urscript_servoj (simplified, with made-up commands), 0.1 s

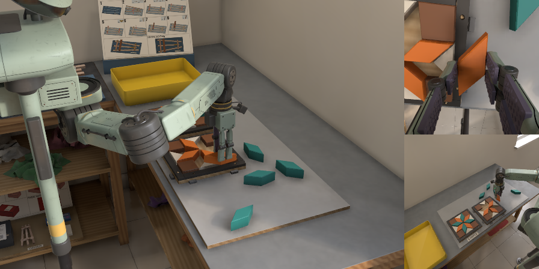R joints 79 104 -79 121 -73 92 37, 610 -113 108, 0 -1 -100, 11 -99 1, 37. Torso joints 618. Base. Camera 108 -1287 886, 31 81 -49, 93 -36 -1
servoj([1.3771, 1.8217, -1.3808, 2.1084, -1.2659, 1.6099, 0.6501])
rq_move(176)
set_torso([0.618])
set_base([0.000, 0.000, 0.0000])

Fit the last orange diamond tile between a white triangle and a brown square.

servoj([1.2969, 1.8156, -1.3765, 2.1143, -1.2612, 1.6066, 0.5813])
rq_move(193)
set_base([0.000, 0.000, 0.0002])
